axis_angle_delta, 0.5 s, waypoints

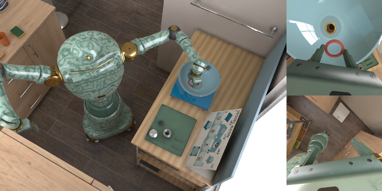R 344 -454 373, 0 0 -100, 0 -100 0, 110. L 317 587 204, -1 1 -100, 98 -21 -1, 61. Base. Camera 971 -50 1808, -38 17 -91, 36 93 2

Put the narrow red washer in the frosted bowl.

right position: 0.0 0.0 0.0; rotation: -0.98 -0.01 0.18 0.1
left position: -1.6 4.7 -6.2; rotation: -0.04 -0.02 1.00 6.2; gripper: 5.5
base: 0.0 0.0 0.0
